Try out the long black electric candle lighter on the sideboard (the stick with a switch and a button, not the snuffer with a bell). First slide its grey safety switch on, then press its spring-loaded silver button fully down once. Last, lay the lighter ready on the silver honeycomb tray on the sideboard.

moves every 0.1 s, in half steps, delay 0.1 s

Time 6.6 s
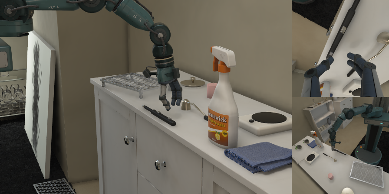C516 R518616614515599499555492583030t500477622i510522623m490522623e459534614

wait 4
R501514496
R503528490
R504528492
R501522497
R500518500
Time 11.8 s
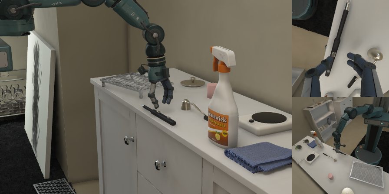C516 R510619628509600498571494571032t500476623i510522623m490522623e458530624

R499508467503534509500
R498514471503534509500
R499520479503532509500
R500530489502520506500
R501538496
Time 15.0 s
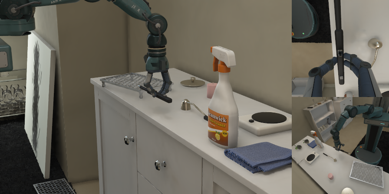C516 R505609636500600500588500548011t500487621i510513623m490513623e456523630

R457494613501490502500
R457498613501488502500
R457498613500488500500
R458498615500488500500
R457498613500488500500
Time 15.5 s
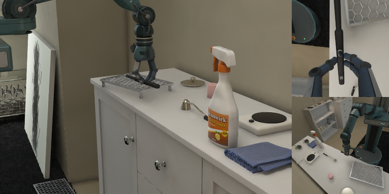C516 R496608664500600500583500556011t500487621i510513623m490513623e451521645

R459500612502488499500
R461502610502490499500
R462506603500490500500
R466516589501492502500
R475528562
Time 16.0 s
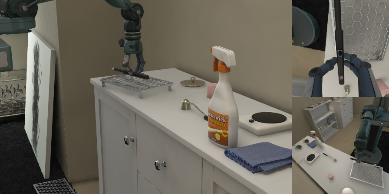C516 R485608694500600499577500564011t500487621i510513623m490513623e444525665

R486534537
R493524517
hold
R501502497
hold
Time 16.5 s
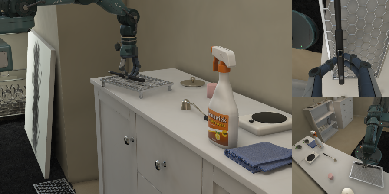C516 R481614705499600500576501565011t500487621i510513623m490513623e442533671

hold
R499500498499498498500
hold
hold
hold
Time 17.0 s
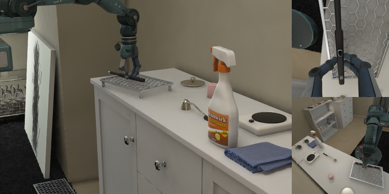C516 R481614705500600500575500566011t500487621i510513623m490513623e442533671

hold
R499500496
R500500494
hold
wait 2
R506508500
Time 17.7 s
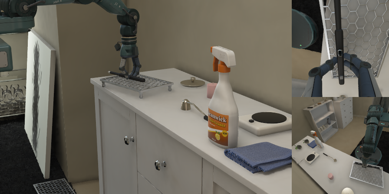C516 R482613704500600500575500566011t500487621i510513623m490513623e442533671

R511516502
R511520500
R506518498
R501514497
R500510500
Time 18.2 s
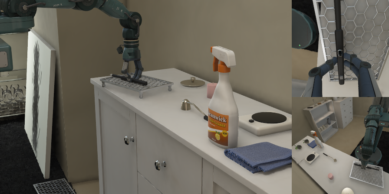C516 R484617704500600499575500566011t500487621i510513623m490513623e443539671

hold
R499504498
hold
hold
R499500498t500511496i500491497m500491497
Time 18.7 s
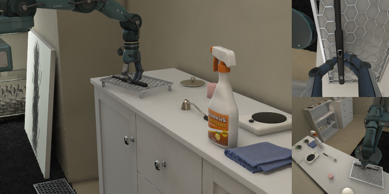C516 R484618705500600500575500566011t500487621i510512623m490512623e442540672

Rt500504499i500497499m500497499
R499498498t500499500i500501500m500501500
Rt500498500i500502500m500502500
Rt500497500i500503500m500503500
Rt500496500i500504500m500504500
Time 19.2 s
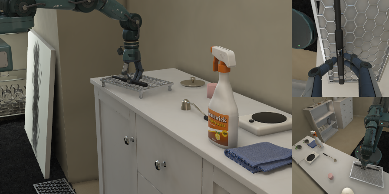C516 R484618705500600500575500566015t500485622i510514623m490514623e442540672

R499492498t500488500i500512500m500512500
R499482498t500484500i500516500m500516500
R499464496
R498444494
R490428489i500504500m500504500e494430483
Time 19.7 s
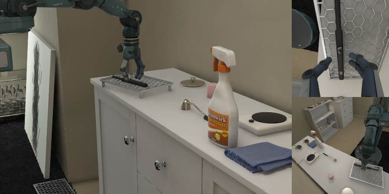C516 R484614705500600500575500566043t500471622i510528623m490528623e442536671

R480420486
R479426482t500499500
R482440485
R488464490
R494484494
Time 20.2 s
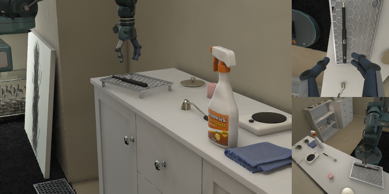C516 R480594702501600500575500566050t500468622i510531623m490532623e439518667

hold
hold
hold
hold
hold
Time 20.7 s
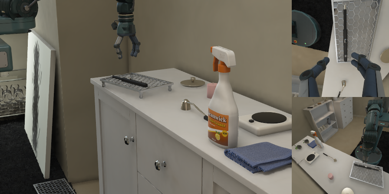C516 R480592701500600500575500566050t500467622i510532623m490532623e439517666

hold
hold
hold
hold
hold
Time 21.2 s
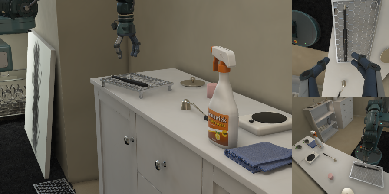C516 R480592701500600500575500566050t500467622i510532623m490532623e439517666

done
